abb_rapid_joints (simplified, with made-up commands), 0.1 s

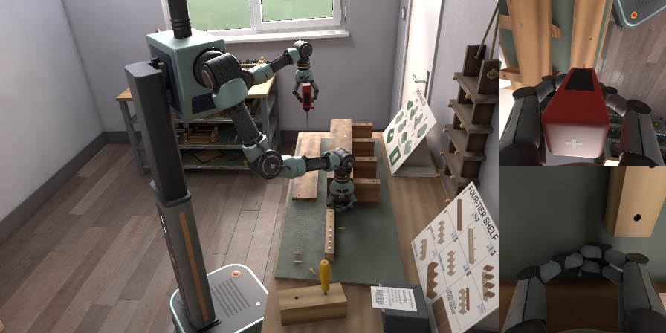R joints 9 13 71 14 -80 -148, 455 -343 814, 0 0 -100, -80 60 0, 0, tips 0 -9 129, 12 7 130, -12 5 130. L joints 49 -10 59 -4 -106 -29, 647 140 1090, 3 -4 -100, -82 57 -5, 35, tips 0 25 144, 12 -28 146, -12 -27 147. Torso joints 887. Base. Camera -381 -1300 1784, 37 78 -51, 87 -48 -10
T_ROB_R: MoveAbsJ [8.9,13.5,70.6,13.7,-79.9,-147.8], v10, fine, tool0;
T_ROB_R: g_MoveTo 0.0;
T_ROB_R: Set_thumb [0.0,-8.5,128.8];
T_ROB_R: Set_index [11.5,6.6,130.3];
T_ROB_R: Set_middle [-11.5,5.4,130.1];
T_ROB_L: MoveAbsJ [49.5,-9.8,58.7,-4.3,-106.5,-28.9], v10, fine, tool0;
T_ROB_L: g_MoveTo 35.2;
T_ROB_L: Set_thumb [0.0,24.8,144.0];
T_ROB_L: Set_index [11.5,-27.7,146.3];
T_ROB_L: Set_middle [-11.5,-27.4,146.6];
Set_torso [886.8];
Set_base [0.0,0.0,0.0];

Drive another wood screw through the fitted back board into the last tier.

T_ROB_R: MoveAbsJ [8.5,15.3,71.7,15.4,-80.8,-145.0], v80, fine, tool0;
T_ROB_R: Set_thumb [0.0,-6.7,127.7];
T_ROB_R: Set_index [11.5,4.2,129.2];
T_ROB_R: Set_middle [-11.5,4.2,129.3];
T_ROB_L: MoveAbsJ [49.4,-9.9,59.1,-4.3,-106.7,-28.9], v20, fine, tool0;
T_ROB_L: g_MoveTo 20.1;
T_ROB_L: Set_thumb [0.0,-8.1,128.2];
T_ROB_L: Set_index [11.5,0.3,136.3];
T_ROB_L: Set_middle [-11.5,1.5,134.8];
Set_base [0.1,0.2,0.0];
